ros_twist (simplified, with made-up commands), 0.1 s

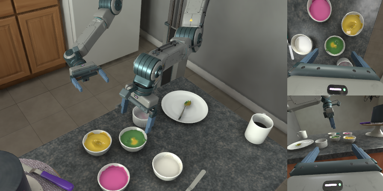R 720 216 85, 17 98 -2, 98 -17 0, 110. L 758 509 132, 17 0 -99, 0 -100 0, 110. Camera 1218 954 815, -55 -50 -67, -71 70 7

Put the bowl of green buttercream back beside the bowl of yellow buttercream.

finished: true
